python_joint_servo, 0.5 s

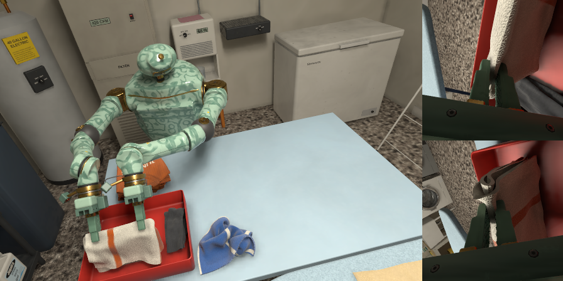R joints 108 8 -72 44 -139 74 92, 829 -79 938, 65 17 -74, -71 -19 -68, 10. L joints 108 -1 -73 50 71 -98 2, 790 52 938, 66 17 -73, -71 -19 -68, 9. Torso joints 154. Base. Camera 1241 381 1584, -79 -14 -60, -8 99 -12
right.servo_j([1.887, 0.132, -1.259, 0.775, -2.429, 1.283, 1.609])
right.gripper.move(0.010)
left.servo_j([1.883, -0.009, -1.278, 0.865, 1.238, -1.712, 0.036])
left.gripper.move(0.009)
torso.move(0.154)
base.move(0.000, 0.000, 0.000)

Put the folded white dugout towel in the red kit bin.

right.servo_j([1.896, 0.185, -1.313, 0.875, -2.398, 1.459, 1.582])
right.gripper.move(0.005)
left.servo_j([1.849, 0.001, -1.225, 0.930, 1.388, -1.881, 0.117])
left.gripper.move(0.005)
